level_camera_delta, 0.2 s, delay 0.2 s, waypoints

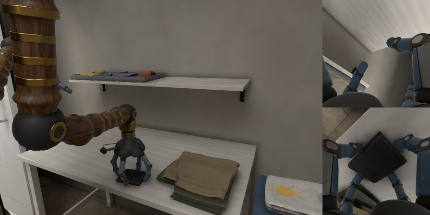R -147 525 849, 1 100 0, 34 0 94, 89, tips 0 -51 180, 63 0 179, 0 57 179, -65 0 179. L -582 197 1121, 27 84 46, -35 53 -77, 69, tips 0 44 179, 146 0 157, 0 -45 179, -146 0 158. Base. Camera 545, -1 25 97, 100 3 0

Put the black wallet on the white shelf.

R500500500500500501481t500516494i474500494m500473492r525500494 L500500500500500500501t500500500i500500500m500500500r500500500 B500500500
